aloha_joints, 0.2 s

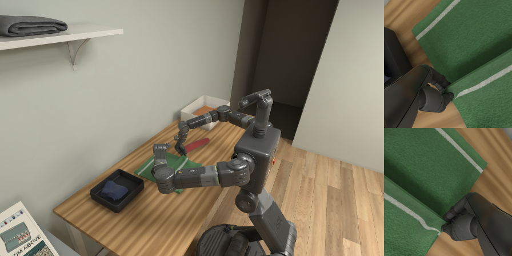R joints 87 26 -101 76 86 -74 48, 502 -124 60, -55 -3 -83, 83 5 -56, 0, tips 14 40 125, 22 52 126, 2 50 127, -13 47 122, -27 49 110. L joints 78 32 -88 82 76 -82 55, 486 140 59, -55 -3 -83, -83 -5 56, 0, tips 17 -48 121, 22 -57 126, 5 -54 125, -13 -49 122, -27 -51 110. Torso joints 307. Base. Camera -150 1010 1052, 40 -76 -50, -87 -49 5
[1.360, 0.550, -1.531, 1.433, 1.331, -1.423, 0.954, 0.00, 0.017, -0.048, 0.121, 0.022, -0.057, 0.126, 0.005, -0.054, 0.125, -0.013, -0.049, 0.122, -0.027, -0.051, 0.110, 1.512, 0.461, -1.766, 1.330, 1.501, -1.285, 0.835, 0.00, 0.014, 0.040, 0.125, 0.022, 0.052, 0.126, 0.002, 0.050, 0.127, -0.013, 0.047, 0.122, -0.027, 0.049, 0.110, 0.307, 0.000, 0.000, 0.000]

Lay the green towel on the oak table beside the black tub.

[1.343, 0.507, -1.530, 1.326, 1.336, -1.404, 0.890, 0.00, 0.020, -0.079, 0.101, 0.020, -0.031, 0.113, 0.005, -0.042, 0.119, -0.013, -0.049, 0.122, -0.027, -0.051, 0.110, 1.479, 0.409, -1.759, 1.207, 1.520, -1.283, 0.761, 0.00, 0.022, 0.084, 0.097, 0.017, 0.024, 0.111, 0.006, 0.037, 0.119, -0.013, 0.047, 0.122, -0.027, 0.050, 0.110, 0.307, 0.000, 0.000, 0.000]
